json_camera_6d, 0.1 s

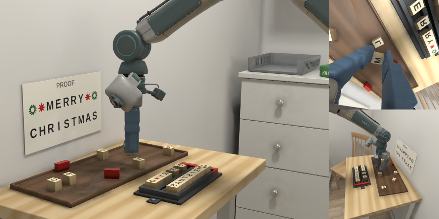R -81 93 1192, -1 99 12, 12 12 -99, 24. Camera 394, 1 -98 -20
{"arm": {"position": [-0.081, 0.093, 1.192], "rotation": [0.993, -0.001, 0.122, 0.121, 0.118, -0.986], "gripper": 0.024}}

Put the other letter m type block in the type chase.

{"arm": {"position": [-0.009, 0.095, 1.189], "rotation": [0.839, -0.107, 0.534, 0.543, 0.082, -0.836], "gripper": 0.015}}
